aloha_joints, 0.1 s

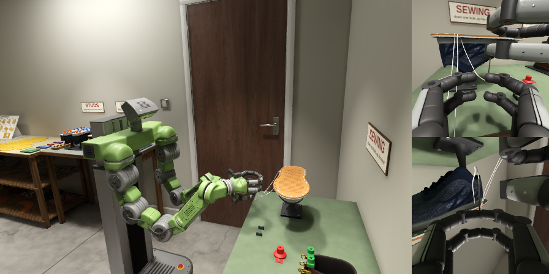R joints -3 15 40 85 73 -74 -96, 678 6 979, 68 73 0, -73 68 8, 0, tips 18 -6 130, 18 6 131, -18 5 131, -18 -6 131. L joints -22 -18 58 89 -8 -48 118, 646 28 902, 99 -16 0, -16 -99 0, 11, tips 18 14 131, 18 -14 131, -18 -14 131, -18 14 131. Torso joints 413. Base. Camera 890 -1037 1444, -40 89 -24, 92 40 -5
[-0.392, -0.311, 1.019, 1.559, -0.139, -0.845, 2.066, 0.09, 0.018, 0.014, 0.131, 0.018, -0.014, 0.131, -0.018, -0.014, 0.131, -0.018, 0.014, 0.131, -0.045, 0.264, 0.694, 1.486, 1.269, -1.287, -1.670, 0.00, 0.018, -0.006, 0.130, 0.018, 0.006, 0.131, -0.018, 0.005, 0.131, -0.018, -0.006, 0.131, 0.413, 0.000, 0.000, 0.000]

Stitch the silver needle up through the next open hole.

[-0.428, -0.271, 1.008, 1.526, -0.194, -0.859, 2.115, 0.09, 0.018, 0.013, 0.130, 0.018, -0.014, 0.131, -0.018, -0.014, 0.131, -0.018, 0.014, 0.131, -0.052, 0.280, 0.684, 1.482, 1.278, -1.296, -1.735, 0.00, 0.018, -0.003, 0.129, 0.018, 0.000, 0.128, -0.018, -0.002, 0.127, -0.018, 0.002, 0.127, 0.413, 0.000, 0.000, 0.000]
